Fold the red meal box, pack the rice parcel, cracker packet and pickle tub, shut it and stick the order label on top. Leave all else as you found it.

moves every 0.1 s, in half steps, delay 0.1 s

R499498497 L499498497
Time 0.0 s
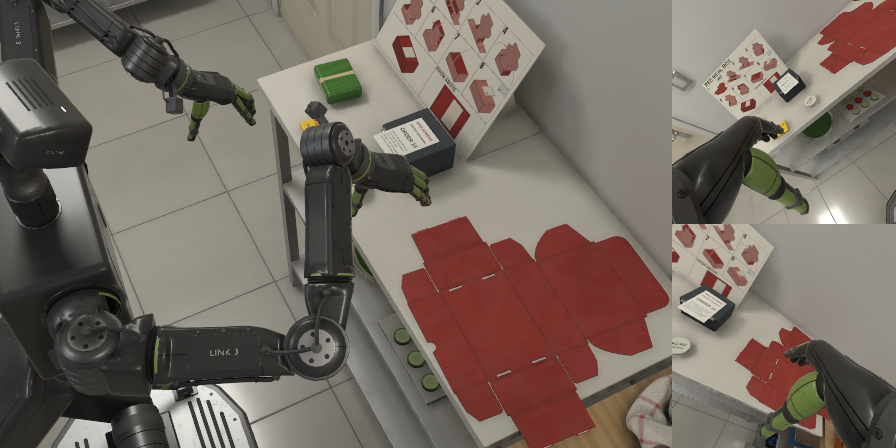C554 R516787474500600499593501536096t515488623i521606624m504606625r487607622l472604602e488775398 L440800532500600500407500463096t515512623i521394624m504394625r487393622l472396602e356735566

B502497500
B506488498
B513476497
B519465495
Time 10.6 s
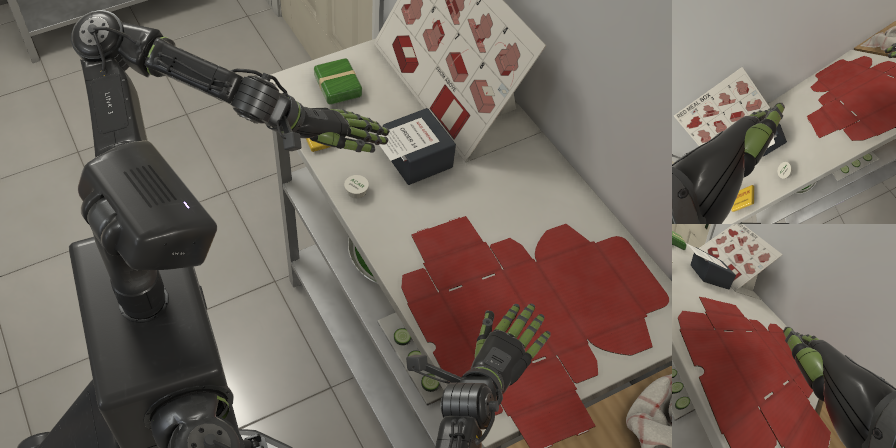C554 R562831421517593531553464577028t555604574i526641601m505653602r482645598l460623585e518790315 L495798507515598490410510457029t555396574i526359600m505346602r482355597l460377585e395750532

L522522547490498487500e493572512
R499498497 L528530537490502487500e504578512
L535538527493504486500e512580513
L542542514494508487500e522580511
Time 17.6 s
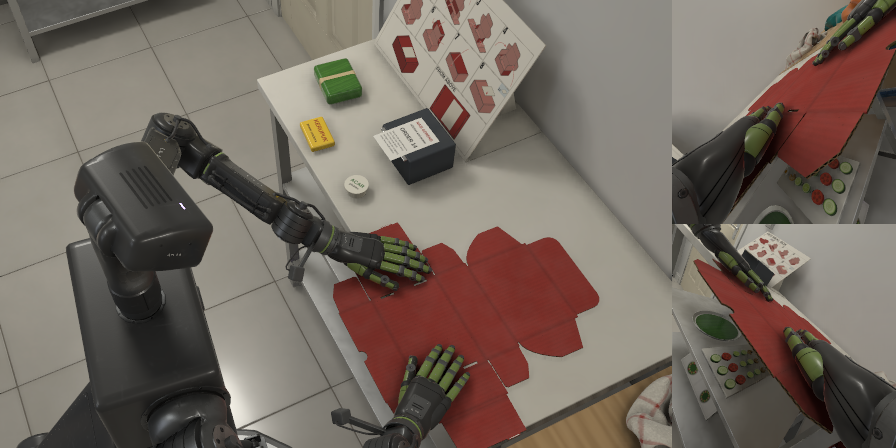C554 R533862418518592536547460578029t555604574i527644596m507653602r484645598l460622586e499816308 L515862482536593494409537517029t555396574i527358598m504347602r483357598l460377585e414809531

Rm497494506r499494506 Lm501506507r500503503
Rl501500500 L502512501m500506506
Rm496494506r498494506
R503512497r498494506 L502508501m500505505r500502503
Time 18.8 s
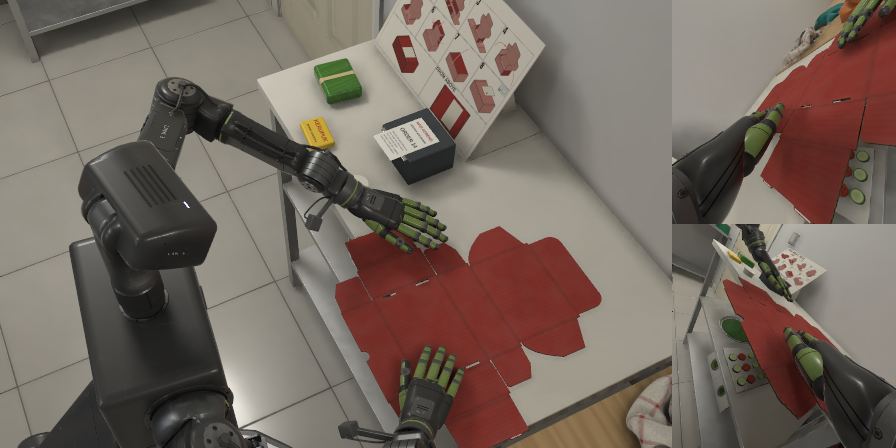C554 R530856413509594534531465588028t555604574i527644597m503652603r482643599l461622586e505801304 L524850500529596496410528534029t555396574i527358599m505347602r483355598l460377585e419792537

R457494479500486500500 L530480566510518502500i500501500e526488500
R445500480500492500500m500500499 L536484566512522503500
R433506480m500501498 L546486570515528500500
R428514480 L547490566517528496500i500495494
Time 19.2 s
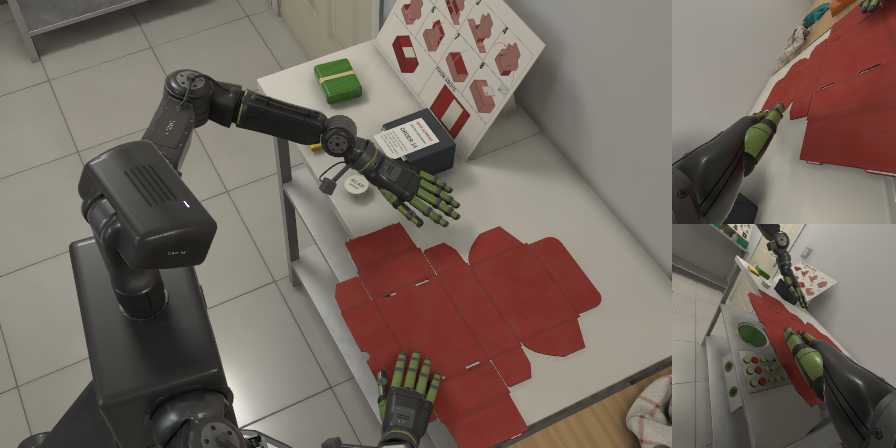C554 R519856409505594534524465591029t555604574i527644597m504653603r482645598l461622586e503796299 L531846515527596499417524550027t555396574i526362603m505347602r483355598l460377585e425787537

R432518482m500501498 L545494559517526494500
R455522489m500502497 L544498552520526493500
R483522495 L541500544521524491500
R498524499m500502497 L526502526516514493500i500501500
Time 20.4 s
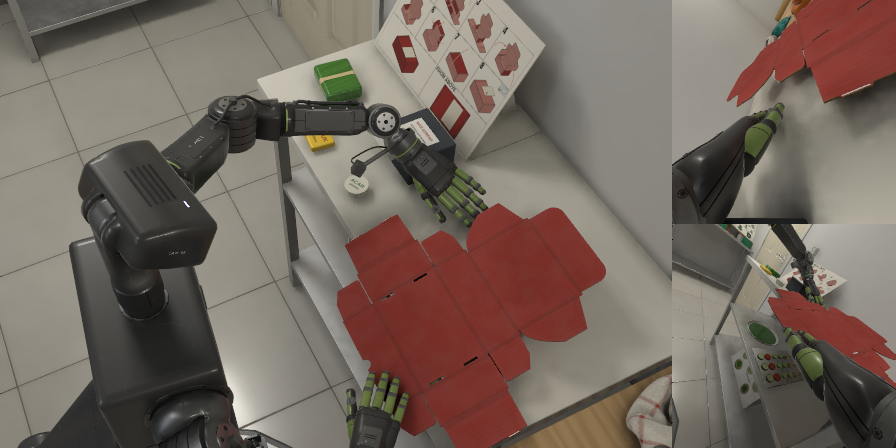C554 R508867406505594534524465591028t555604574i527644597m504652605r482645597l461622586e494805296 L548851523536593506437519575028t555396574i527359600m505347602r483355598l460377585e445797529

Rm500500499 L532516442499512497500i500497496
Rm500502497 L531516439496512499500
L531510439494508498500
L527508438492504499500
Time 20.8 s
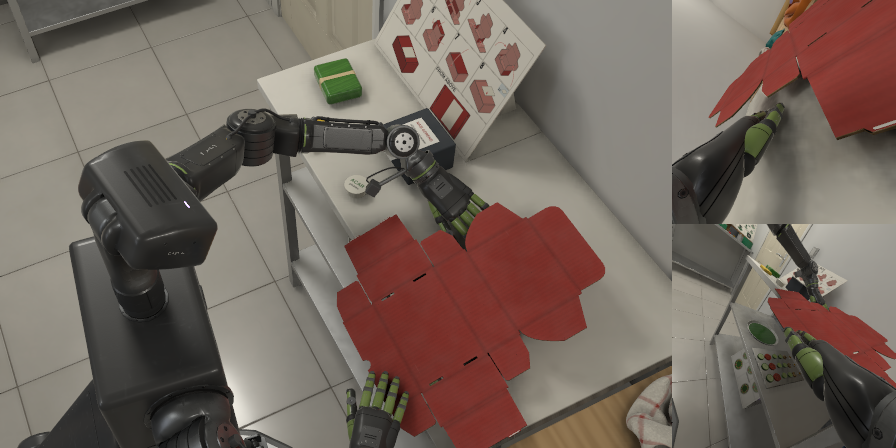C554 R508867406505594534524465591028t555604574i527644597m504650606r483645597l461622586e494805296 L556855510537593501445521581028t555396574i526360602m505347602r483355598l460377585e454800524

Rm500504495 L524506441492502499500
Rm500504494 L515502463494500500500
Rm500504494 L503498486
hold
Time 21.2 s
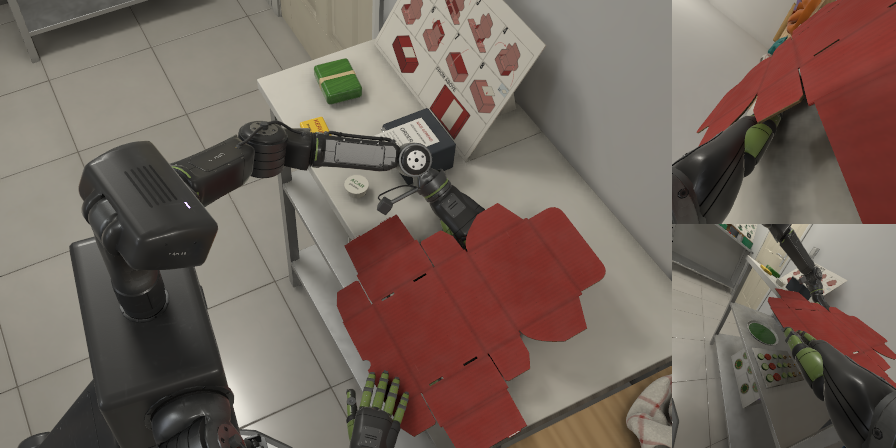C554 R508867405505594534524466591028t555604574i527644597m504652604r483645597l461622586e494805296 L561857498537593495446526580028t555396574i526359601m505347602r483355598l460377585e459803519

Rm500503496 L498498499
hold
R498496499m500502498 Li500501500
R498482499m500503497 Li500497496
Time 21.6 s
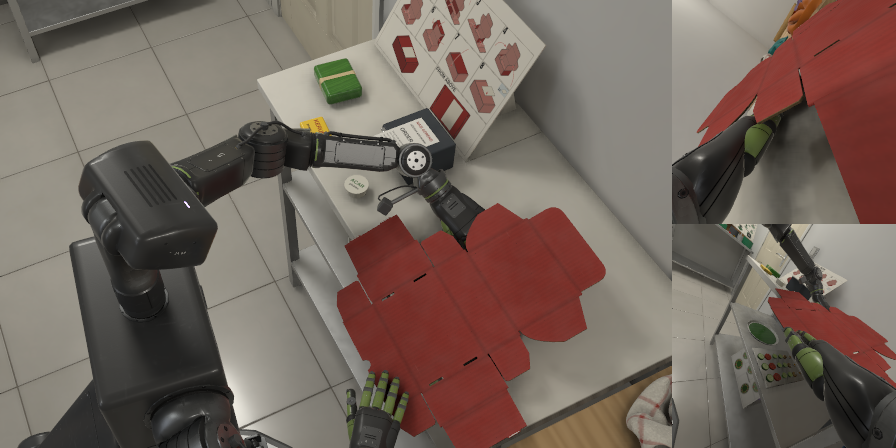C554 R508867405505594534524466591029t555604574i527644597m504652604r483645597l461622586e494805296 L561857498537593495446526580028t555396574i526359601m505347602r483355598l460377585e459803519

R498466499
R498458499m500502497 Li501495494
R501458503m500502497 Li501497495
R516456524500508500500
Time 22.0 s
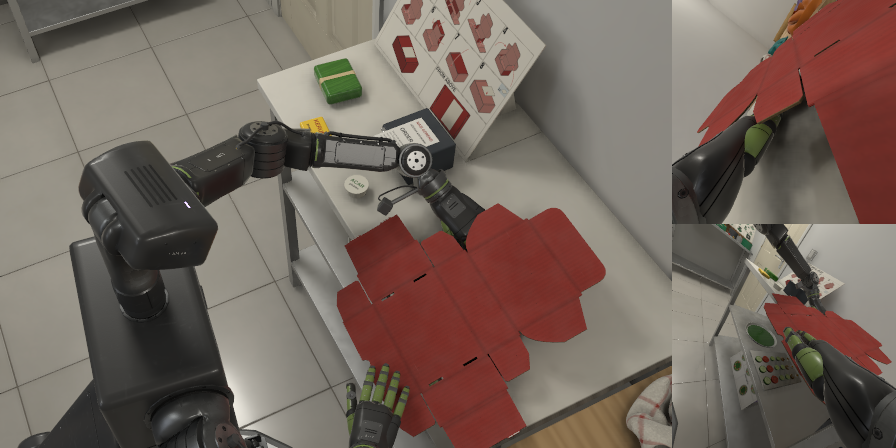C554 R508861405505594534524466591029t555604574i527644597m504654602r483645597l461622586e494802295 L561857498537593495446526580028t555396574i526359600m505347602r483355598l460377585e459803519

R535456548500518500500m500502498e532524534 Li500501500
R537468564499528502500e536550555 Le502492501
R530484570499534502500m500502497 Li500497496
R520492570497536503500 Li500495494
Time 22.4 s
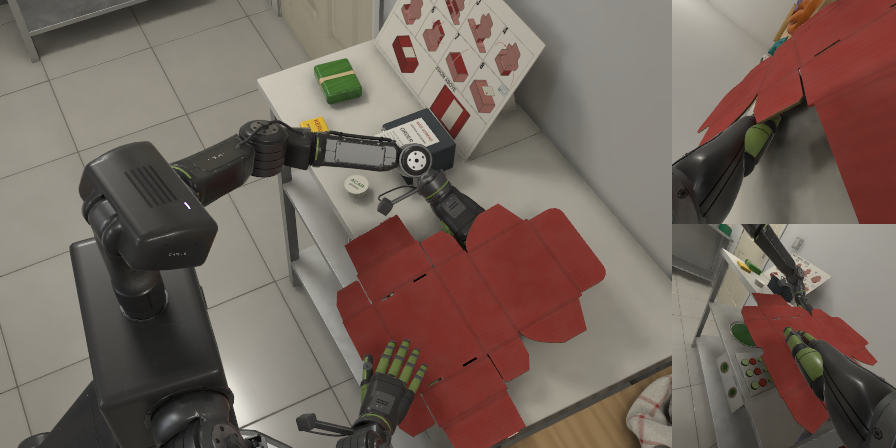C554 R515853416509594533538466586030t555604574i527644597m504654601r482645597l461622586e500806302 L561857498537593495446526580027t555396574i526361602m505347602r483355598l460377585e459803519

R512492567496536505500m500499500
R508490566496536505500m500499501
R504492562496536505500 Li500501500
R498494555493536506500 Li500501500
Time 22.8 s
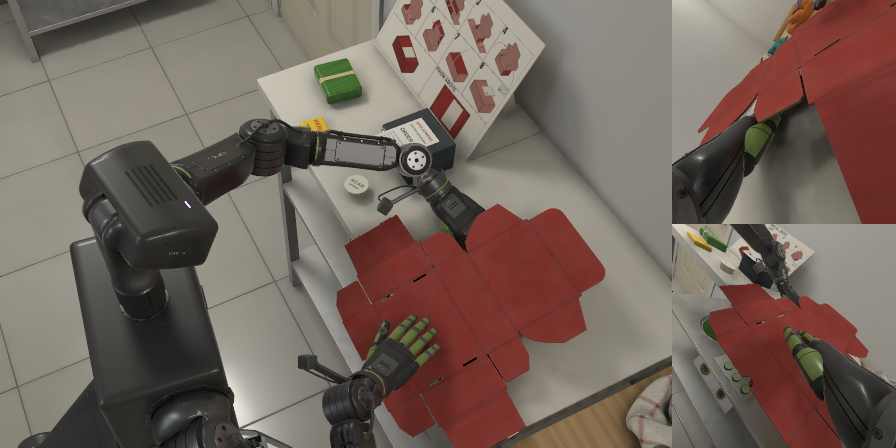C554 R518851429513595528559470575029t555604574i527644597m504654601r482645597l461622586e504822321 L561857498537593495446526580029t555396574i526358599m505347602r483355598l460377585e459802519

R493498549493534506500 Li500501500
R492512538493526506500 Li501496495
R491530522494518504500 Li501495493
R496540509497510503500e489514517 Li501495493
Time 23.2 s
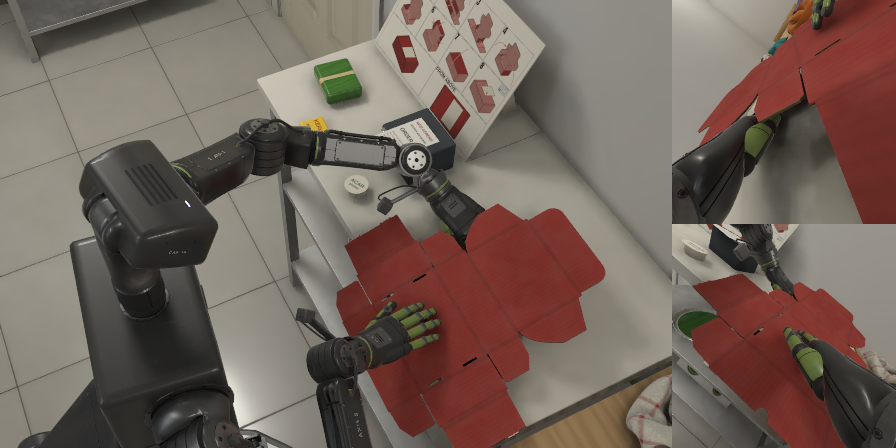C554 R517853440513597519578478559029t555604574i527644597m504654601r482645597l461622586e504832342 L561857498538593495446526580028t555396574i526360602m505347602r483355598l460377585e459802520

R498544499e491508496 Li501497495
R500550496m500497504e487508489 Li500501500
R500554496m500496505e487508490 Lt499500500
R498546495i500499501r500496505 Li500497496
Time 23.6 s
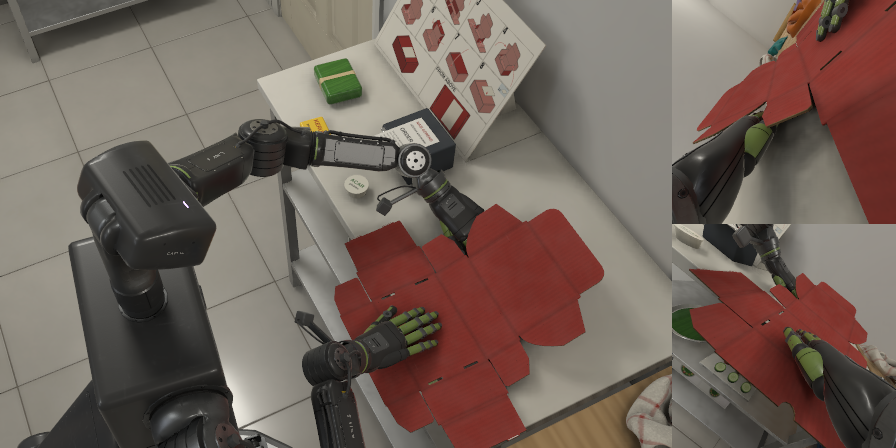C554 R517860441517596520579475556033t555604574i527646594m504659595r483649592l461623584e501834343 L561857498538593495446526580028t555396574i526360601m505347602r483355598l460377585e459802519

Rr500493508l499498502
Ri500496505m500491511r500492510 Li500495493
Rm500490512r500491512 Li500497495
Ri500495506m500489513r500490512 L499494497500502500500i500501500
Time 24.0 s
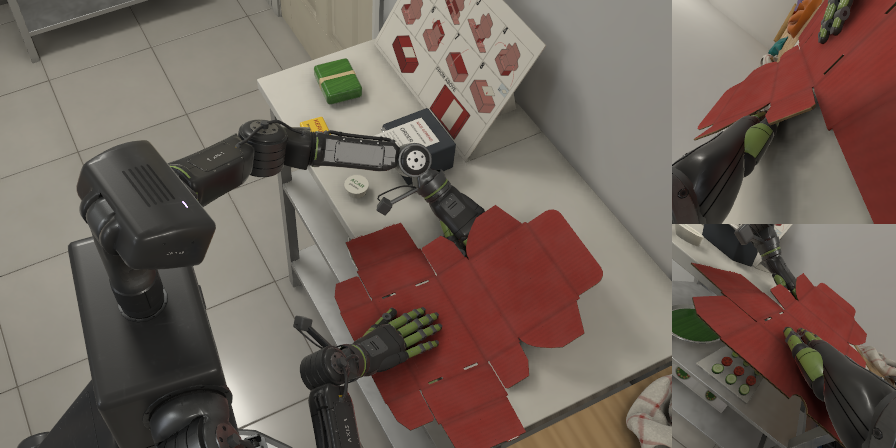C554 R518862442519596521578472555034t555604574i527647592m504659594r482650591l460625582e499835342 L561857498538593495446526580028t554396574i526359600m505347602r483355598l460377585e460802519

Ri500494507m501488514l499497504 L502488484497510503500t501500501
Ri500494507m501487515r500489513 L505482470493518506500i501497496
Ri500494507m501487515r500490511l500496504 L498470462494520509500
Ri500493507m501487515r500490512l500496504 L483462461495518513500t501500499i501494493
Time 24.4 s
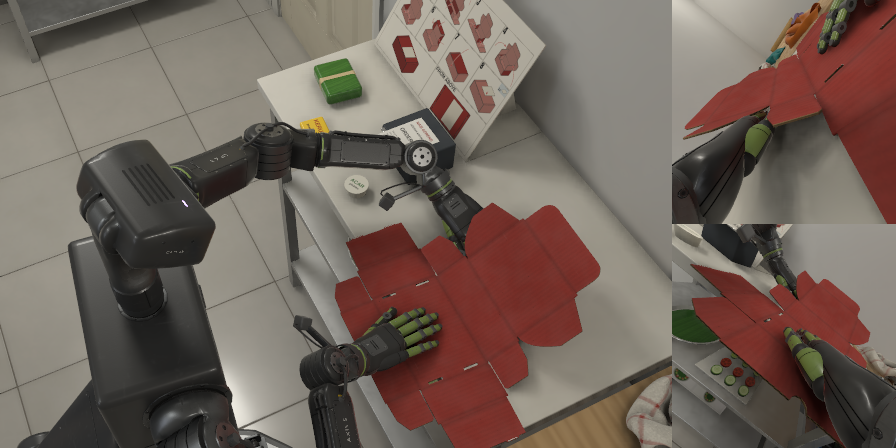C554 R518861442520595522578471555032t555604574i527646594m504657597r482649593l460624584e499835342 L561855495535593488453528584028t555396576i526361602m505347602r483355598l460377585e462802517

Ri500493508m501487514r500489512 L468462461499514514500t503500498
Rm501486515r501488513l500497504 L458470466499512514500t503500498i500501500
Rl500496504 L450486469494510519500i500501500
Ri500493507m502485515r501488513l500497504 L445500470491510522500t504500498
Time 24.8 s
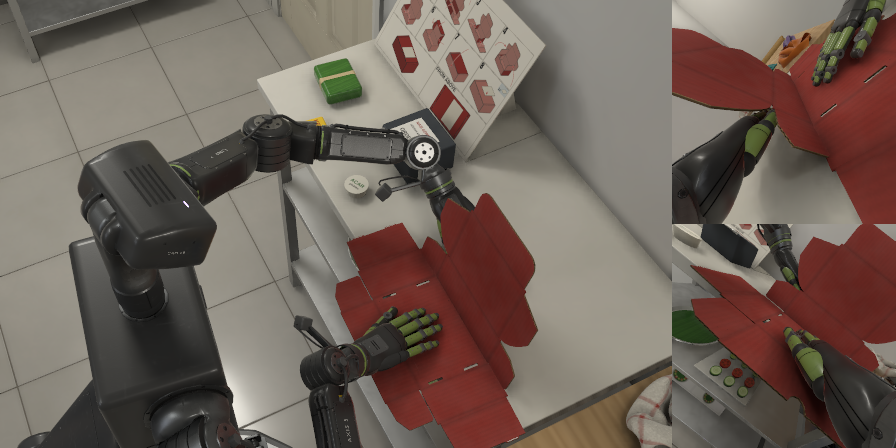C554 R518861442521595522578470555031t555604574i527644596m504656598r482647595l460623585e500835342 L554849488524596482459526588027t553396576i526360602m505347602r483355598l460377585e462799519

Ri500493507m502485515r501487513 L446512472493510519500i500495494
Rm502484516l500498503 L452518475495508513500t505501498e480504512
Ri500494507r500487513 L461522480497508507500t509502498e481504510
Ri500494507m501484516r500487513 L468526483499508502500t509503499
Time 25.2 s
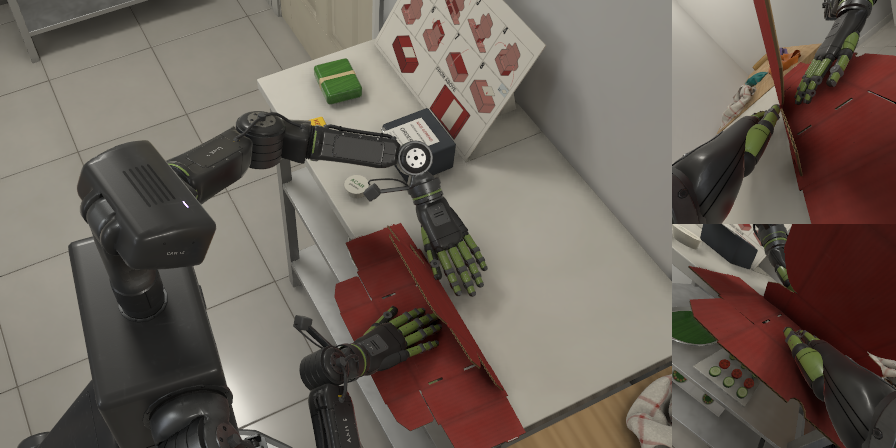C554 R518860442521595522578470555030t555604574i527643597m504655600r482646596l460622587e500835342 L544851483511597477460526588025t548393574i526360601m505347602r483355598l460377585e459799521

Rr500487513l500498501 L475528486500506500500t511504499i500501500
Rm501484516r500486513l500499501 L478528489502506501500t511504500
Ri500495505m501484515 L480534490504508500500t515507501i501497496
Rl500499500 L483538489t516507501
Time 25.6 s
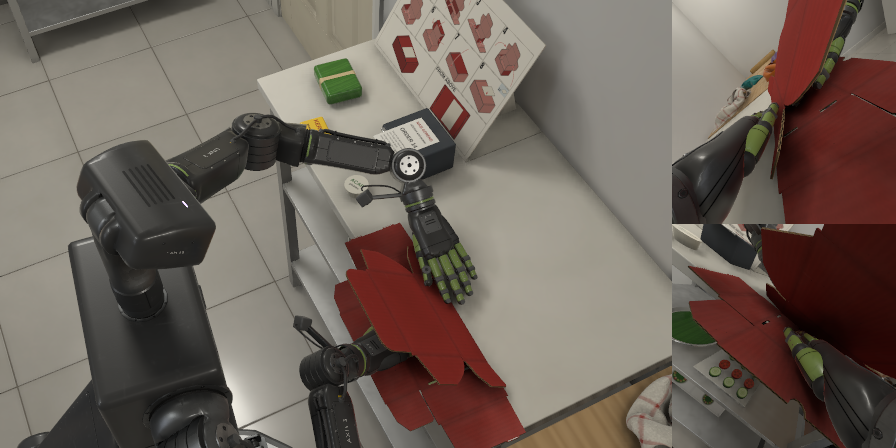C554 R518860442521595523578469555029t555604574i527642598m504654601r482645597l460622587e500835342 L539854481509596474463528588023t547391570i525361602m505347602r483355598l460377585e456801522

Rl500499501 L485536488t515507503i503496494
Ri500496504m501483515l500499500 L487530490509508499500t516508506i503497495
Rr501487513 L487530490t517509507i504497495
Rl500500499 Lt519511507i504497495
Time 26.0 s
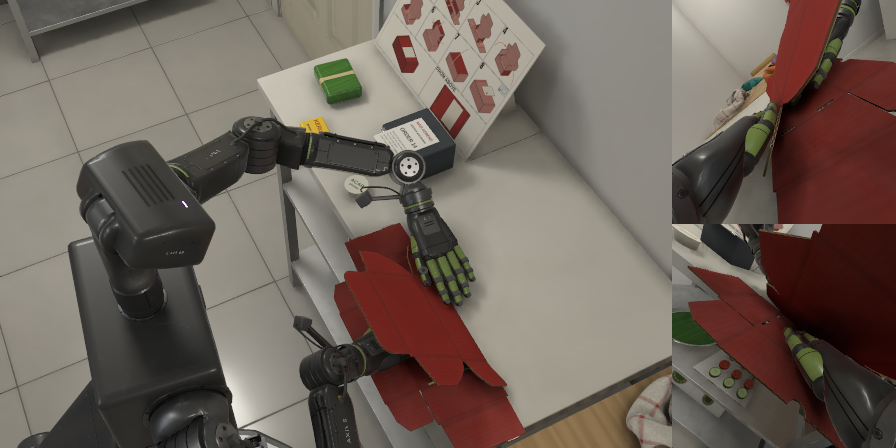C554 R518860442521595523578469555029t555604574i527642598m504654601r482645597l460621587e499835342 L539856480509595471463530588023t547390568i524358599m505347602r483355598l460377585e456803521

Ri500497503 Lt519512508i504498495
Rr501486513l500501500 Lt520513509i504498495
Rm501483516l500501500 Lt519513510i502499496
Ri500498503l500501500 Lt519514510i499500500
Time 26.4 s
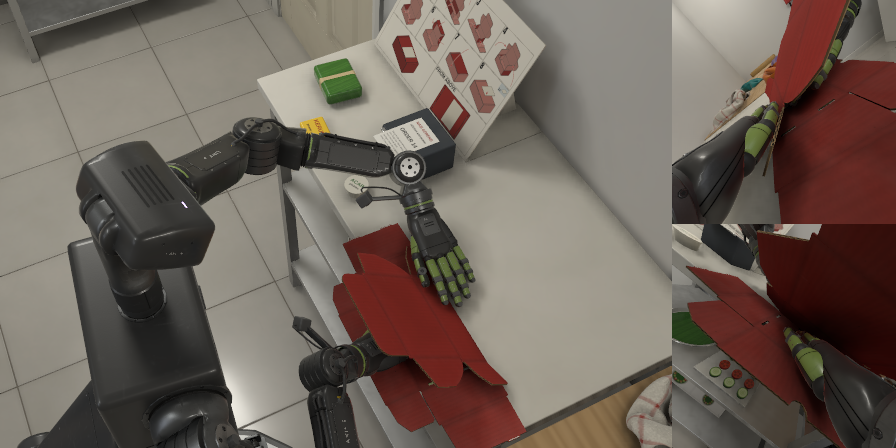C554 R518860442521595523578469555029t555604574i527642598m504654601r482645597l460622586e499836342 L539856480508595470463531588025t549392569i528356596m505347602r483355598l460377585e457803521

Ri500498502 Lt520515510i498500502
Lt521516510
Ri499498502l500500499 Lt522516509i499501502
Rl500501499 Lt523519511
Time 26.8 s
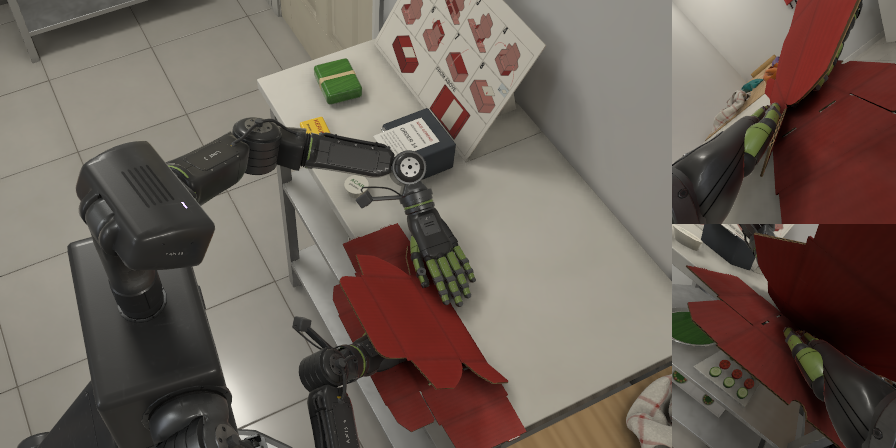C554 R518860442521595523578469555029t555604574i527642598m505654601r483645597l460623585e499835342 L539855479508595470463531588028t550394571i527356596m505347602r483355598l460377585e457803521

Rm501482517l500500499 Lt524519510
Ri499498502r500485514 Lt523518511
Rm501481517 Lt517514510
Ri499499501 L486536499515506495500t514513510
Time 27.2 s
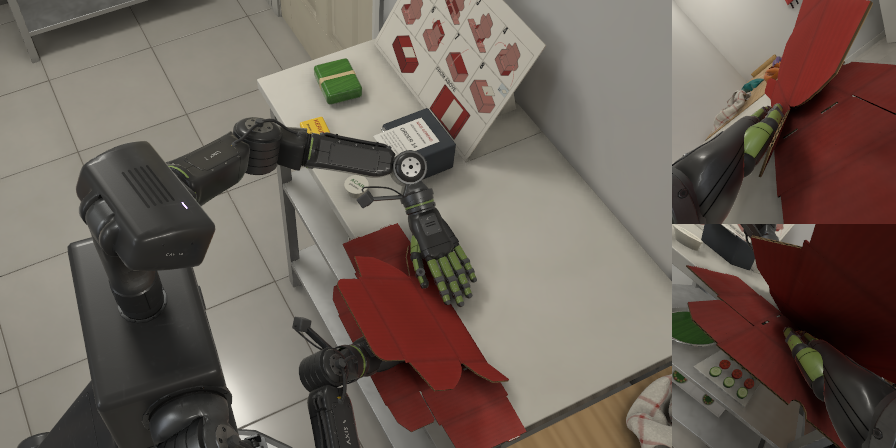C554 R518860442521595523578469555029t555604574i527643598m505654601r483645597l460623585e499835342 L539855479508595470463531587030t552396573i527356597m505347602r483355598l460377585e457803521

Lt516515511
Lt515514510
Rm501481517 Lt515513510
Lt513512509
Rm501480517 Lt512511509
Rr500484514 Lt510510508
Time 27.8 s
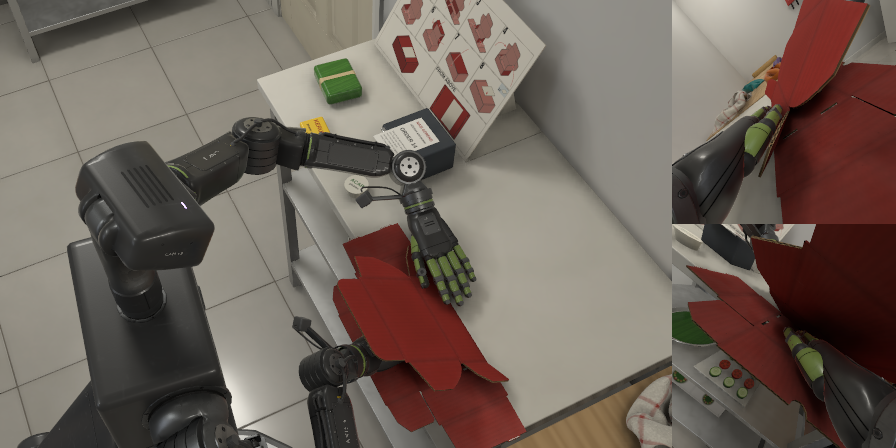C554 R518860442521595523578469555029t555604574i527643597m505654601r482645597l460623585e499835342 L539855479509595469463532587029t550395575i527356597m505347602r483355598l460377585e457803521

Ri500500501
Lt511509508
Rm500480517 Lt511509507
Ri499497503m500480518 Lt510509508
Ri500499500
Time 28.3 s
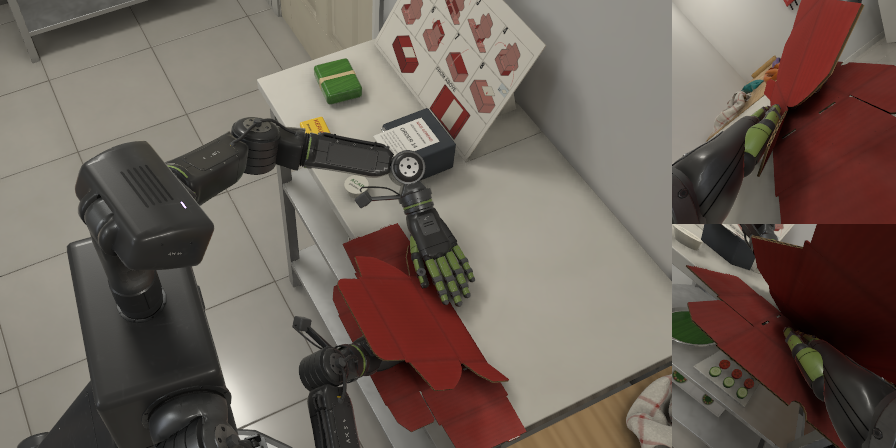C554 R518860442521595523578469555029t555604574i527643597m504654601r482645597l460623585e500835342 L539855479509595469464532588028t549394574i527356597m505347602r483355598l460377585e456803521

Ri500497502r500484514 Lt509509509
Ri500500499m501480518
Rr501484515 Lt508509509
Ri500499501 Lt508508509
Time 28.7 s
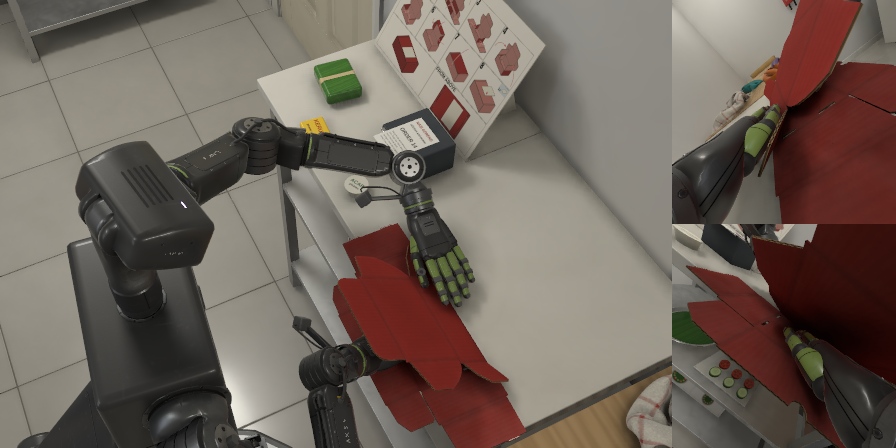C554 R518860442521595523578469555029t555604574i526643597m504654601r482645597l460623585e500835342 L539855479508595470464531588028t548394573i527356597m505347602r483355598l460377585e457803521

Ri500501500 Lt507508509
Rm501479518r501484515
Lt507508509
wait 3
Lt507508509
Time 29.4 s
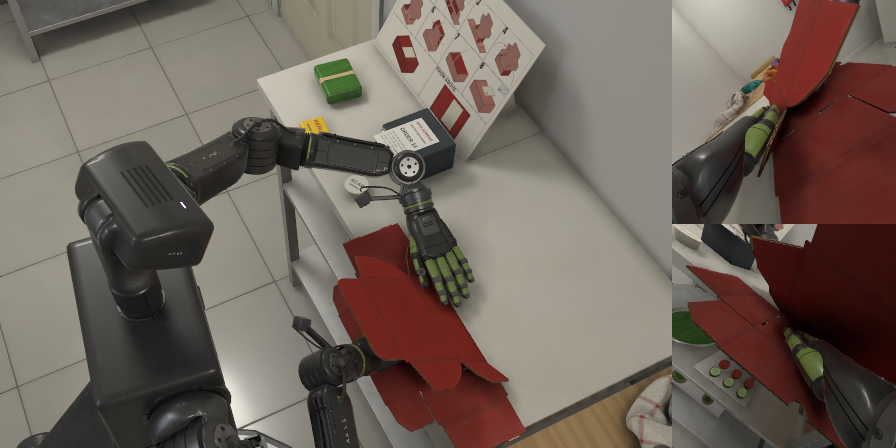C554 R518860442522595523578469555029t555604574i527644597m504654602r482645598l460623585e500835342 L538855479509595470465531588027t547393573i527356597m505347602r483355598l460377585e457803521

Rr501484514
hold
Rm501479518
Lt507508510
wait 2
Lt505509510
Lt508510510
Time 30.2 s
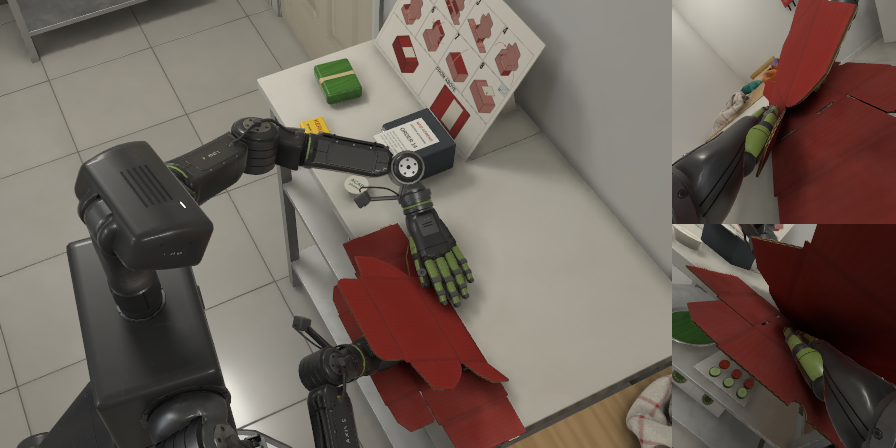C554 R518860442521595523578469555029t555604574i527644597m504654602r482645598l460623585e500835342 L538855479509595470465531588026t545392574i527356597m505347602r483355598l460377585e456803521

Lt510510510
Rr500485514 Lt514509508
Rm500478518 Lt515509507
hold
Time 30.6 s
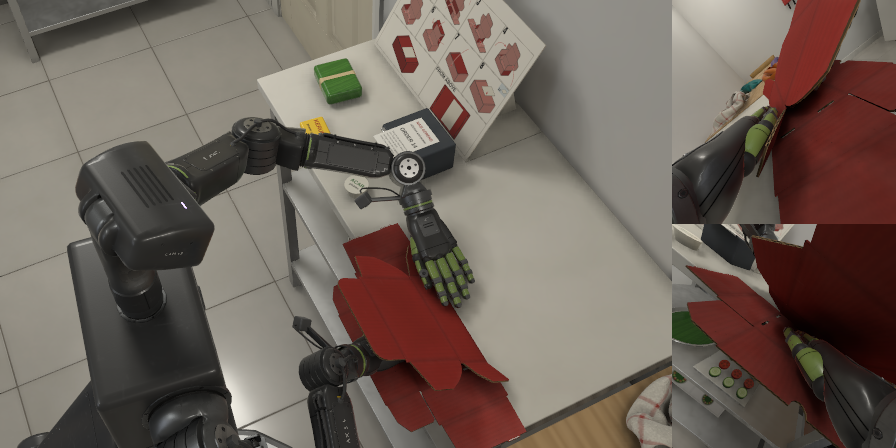C554 R518860442521595523578469555029t555604574i527644597m505654602r483645597l460623585e500835342 L539855479509595471464531588027t541393576i527356597m505347602r483355598l460377585e456803521

hold
Lt517509507
Lt517510506
Lt518510507
Lt518511507
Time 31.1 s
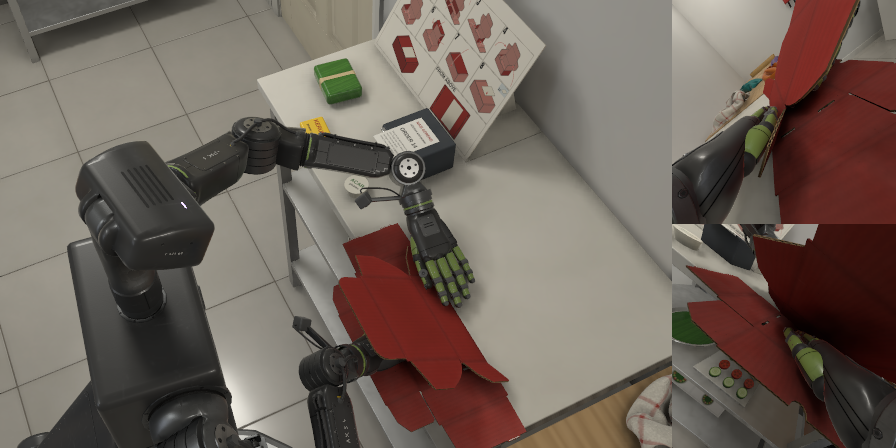C554 R518860442521595523578469555029t555604574i527644597m504653602r482645598l460623585e500835342 L539855479509595471464530588027t543393574i527356597m505347602r483355598l460377585e456803521

Lt520512507
Rm500479518r500485513
Lt521511506
hold
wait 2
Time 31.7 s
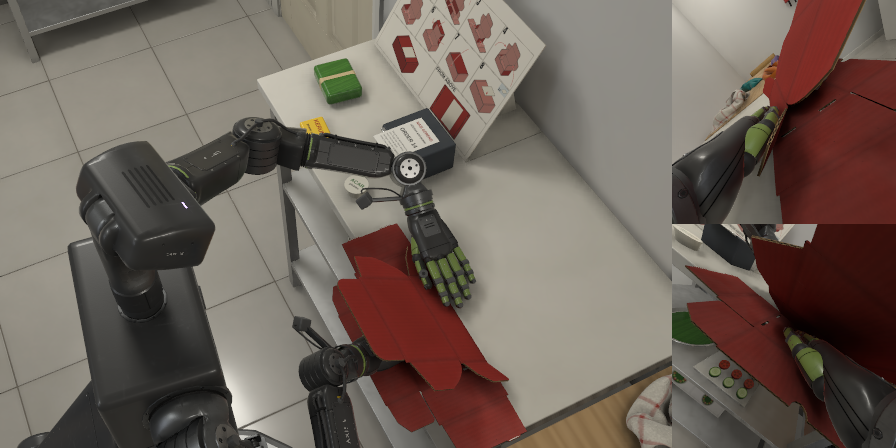C554 R518860442522595523578469555029t555604574i527644597m504653602r482644598l460623585e499835342 L539856479509595471463530588027t544394574i527356597m505347602r483355598l460377585e457803521

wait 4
Lt521511505
Rm500479519r501486513
Lt521512505
hold
Rm500480518
Rm500479518 Lt521511506
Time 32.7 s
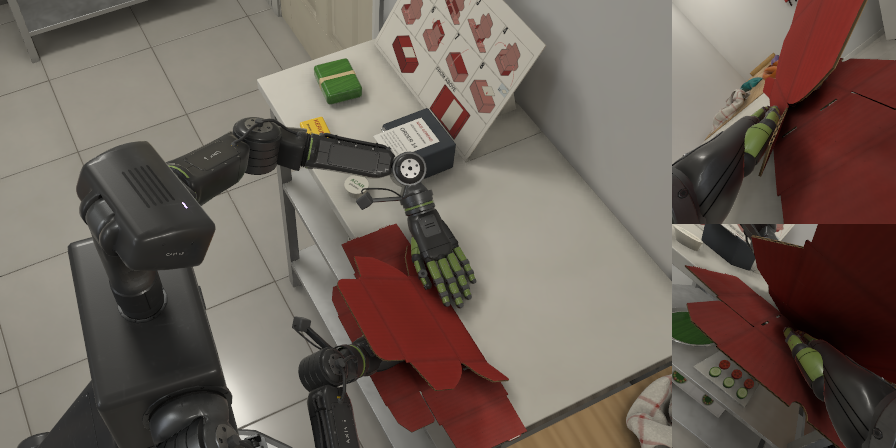C554 R518860442522595523577469555030t555604574i527644597m505654602r483645597l460623585e499836342 L539856479508595471463530588028t546395574i527356597m505347602r483355598l460377585e457803521

Lt518509506
L487528499t520510506
Rm499480517r500486513 L498510506510504496500t518509506
L511488511510502496500t516509506
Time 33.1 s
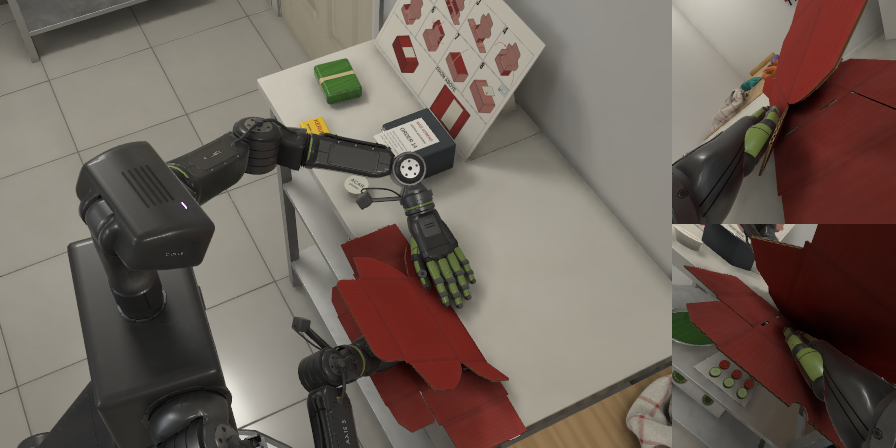C554 R518860442522595523577469555029t555604574i527644597m505654602r483645598l460623585e499836342 L539856479508596472463529588028t545394574i527356597m505347602r483355598l460377585e457802521

L528474517510498496500t514508505
Rm499479518 L539474522508496497500t510507503
L548482525503494497500t506503500e535482482
L554492528503492497500t501499498
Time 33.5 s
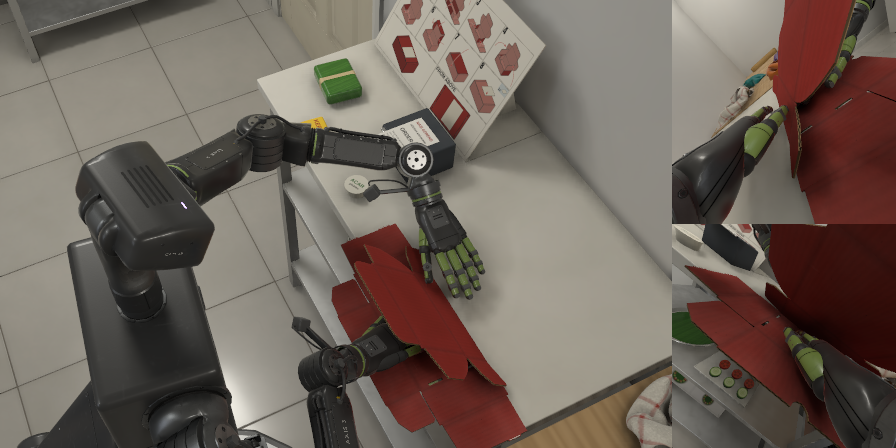C554 R518860442522595523577469555029t555604574i527644597m504654602r482645597l460623585e499836342 L544851482509596475461526588035t559401580i527356597m505347602r483355598l460377585e460800520

Rr500486514 L554504526505490493500t500497497
Rm500479518 L551512529506488490500t498496496
L522508554507488492500t495495496
Rr500488512 L489496582506490496500
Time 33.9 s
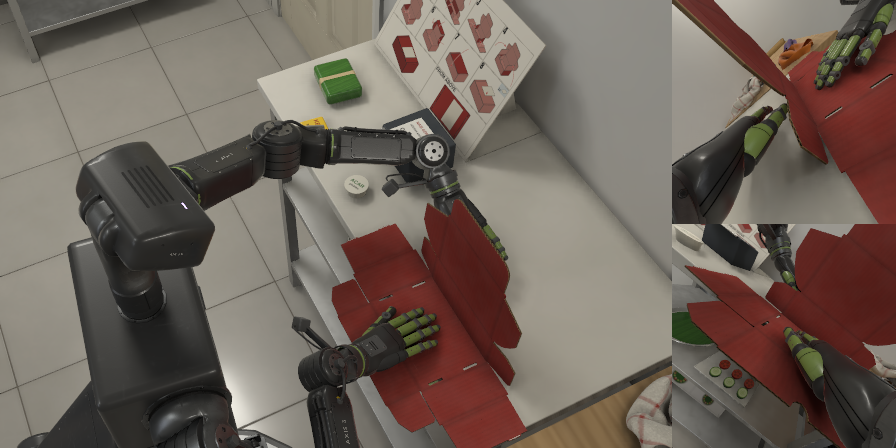C554 R518860442522595523577469555029t555604574i527644597m504654602r482645598l460623585e499836342 L556851489515596479456526586033t561400577i527356597m505347602r483355598l460377585e468798514

L470488598504490500500
L462484595504490501500t498499500e466482536
L459480591505490504500e464476535
L456478588505490504500e463480533
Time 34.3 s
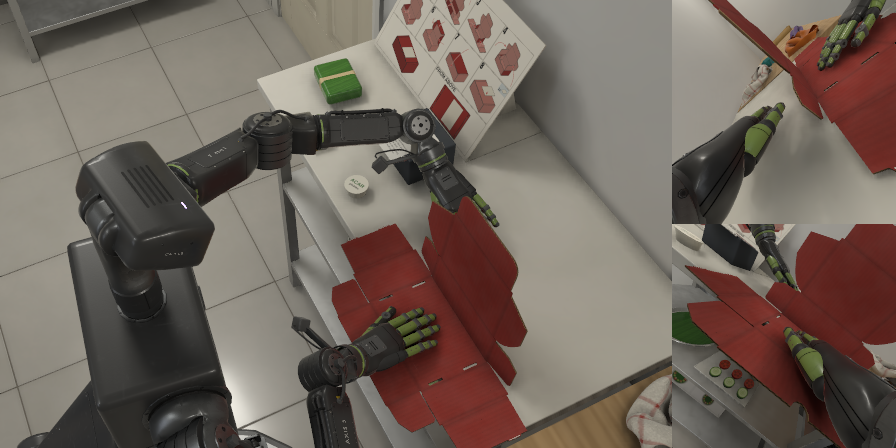C554 R518860442522595523577469555029t555604574i527644597m504654602r482645597l460623585e499836342 L551849508518597484450523583030t556396574i527356597m505347602r483355598l460377585e462796520

L453474585504492506500t501500500e463478528
R496536494 L449470579502492507500
R496524494m500478518r501487512 L442464565503498510500t499500500
R496510494 L437458546504506510500t497499500
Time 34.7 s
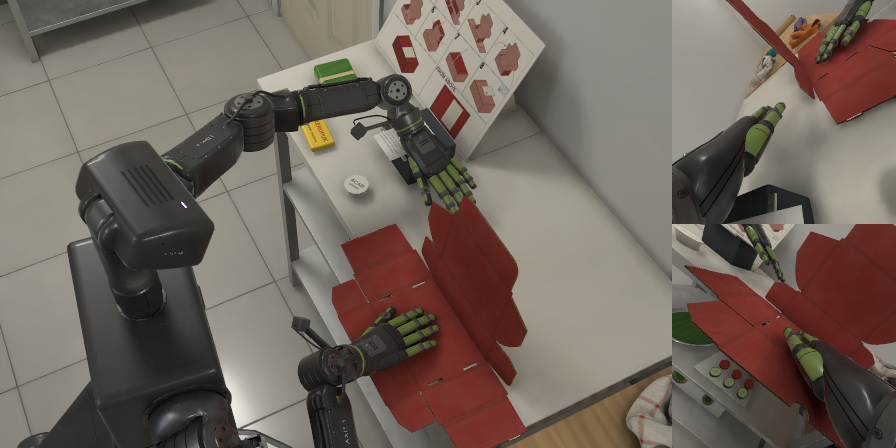C554 R518860442522595523578469555029t555604574i527644597m504654602r482645597l460623585e499836342 L540843527515598487443519580030t557396574i527356597m505347602r483355598l460377585e454791527

R491510505 L428460519504514510500t496499500
R487516516r501488510 L422466495503518510500t499500500
R482520525492496516500m502483514 L420470475503520508500e433478527
R482524529m503485513r504491508 L423476461506518507500
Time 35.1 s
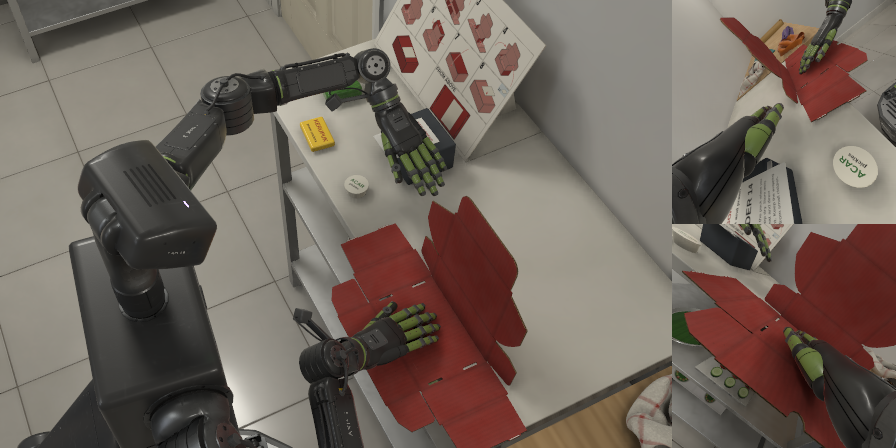C554 R517858444519596521579472555027t555604574i527644597m502649606r480640602l460623585e500835345 L524835532508599489449513585029t553395574i527356597m505347602r483355598l460377585e443787533

R482524529490492513500m504486512 L427482450507516505500t501500500
R483524528m505487511r505492506 L435486442505514504500
R486524518r505493506 L461492459
Rm505487511r506495504 L488498482500504500500
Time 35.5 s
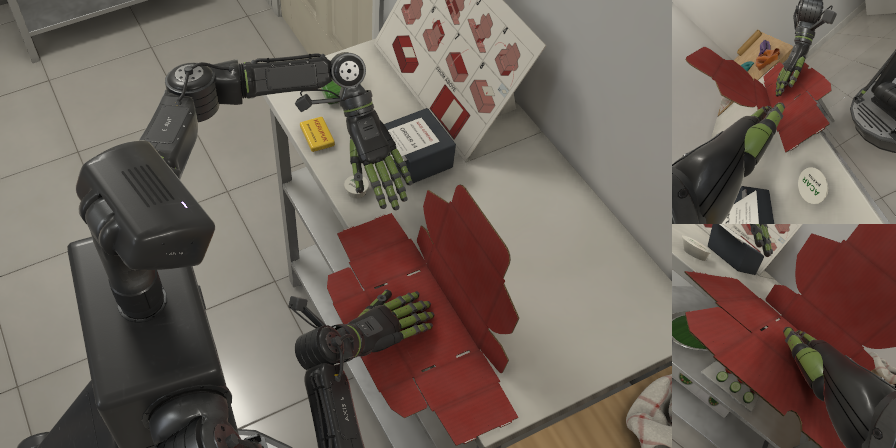C554 R515858449519596521578472555027t555604574i527644597m501649606r480640602l460623585e500836352 L510831524504600493459507591030t555396574i527356597m505347602r483355598l460377585e427783537

Rm505488510r505497504
Rm506489510r506497503
Rm505489510r505497503
Rm505489509r503497503
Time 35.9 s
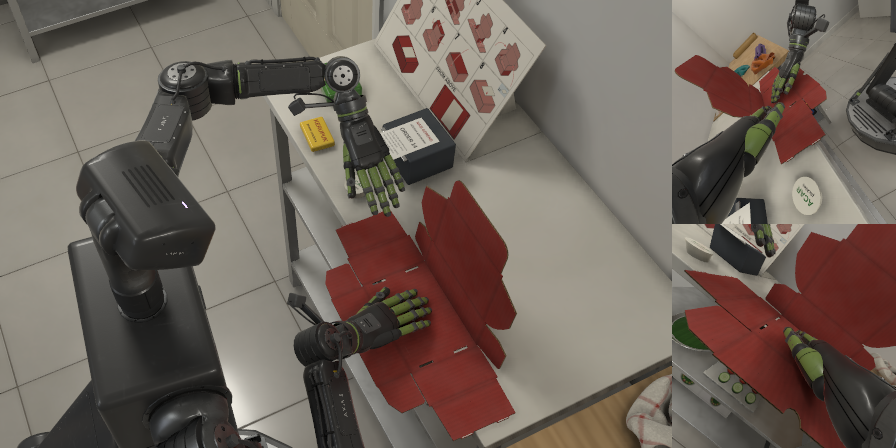C554 R515858451518596521579473556028t555604574i527644597m504650605r483642601l460623585e500837353 L506831521503600494462507592030t555396574i527356597m505347602r483355598l460377585e425783538

Rm504489510r502496504
Rm504490510 L503500499
Rm503489510r501497504
Rm503490510
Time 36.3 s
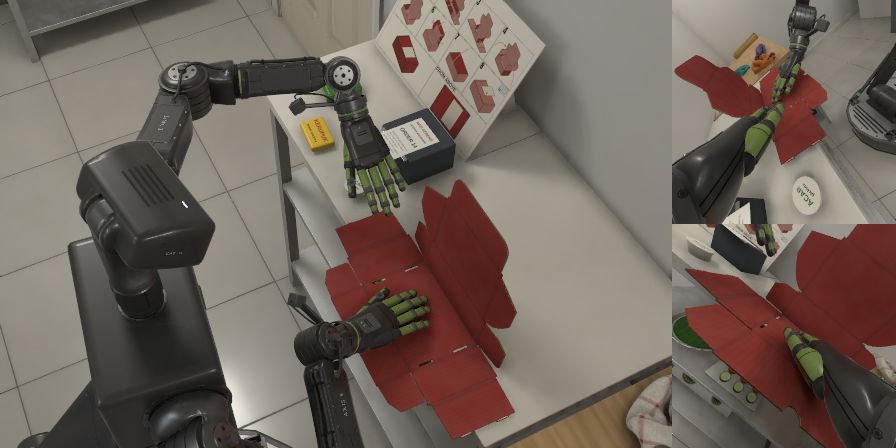C554 R514859451518596521579473556029t555604574i527644597m505652603r485643599l460623585e500837353 L506831521503600494461507592030t555396574i527356597m505347602r483355598l460377585e425783538

Rr500497503
Rm503490510
Rr499497503 Lt503501501i500501501
Rm503490510 Lt522519508i498503504m500503502r500501500
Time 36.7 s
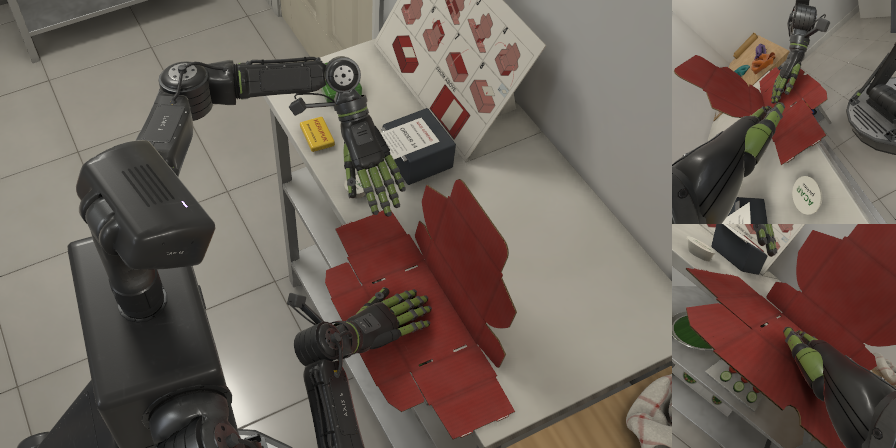C554 R514859451517596521579474556029t555604574i527644597m505653602r484644598l460623585e500837353 L506831521503600494461507592030t555396574i527356597m505347602r483355598l460377585e426783538

Lt530550524i496508507m499509505r501504503l502499500
Lt512583537i495511509m499513505r503505503l505499499
Rm503489510r499497503 Lt470601534i496509506m499518503r504510505l507498499
Lt437593512i498506503m500511500r504507503l507498498
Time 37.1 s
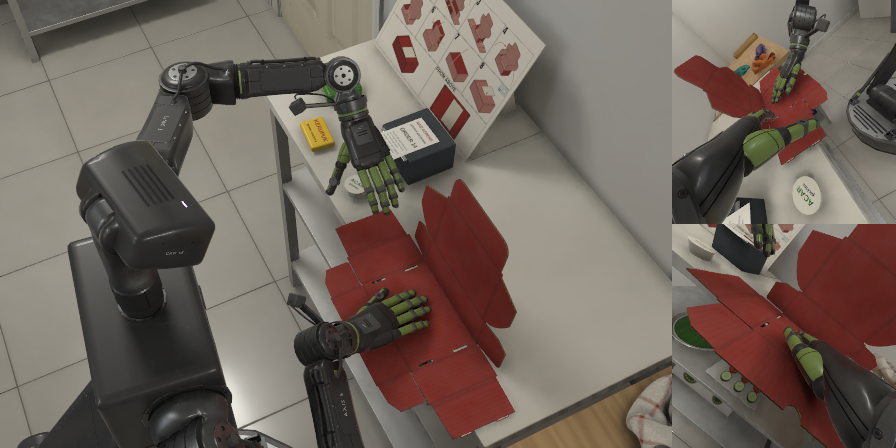C554 R514859451517596521578474556029t555604574i527644597m505653602r484645598l460623585e500837353 L506831521503600494462507592080t582458606i522366605m504359608r485360601l463377585e426783538

Lt442560495r502504501l505499499
Rm503490510r499497503 Lt467529489m500503499r501503501
Rm503489510 Lt487511492r500503501
Rr498497503 Lt497504496
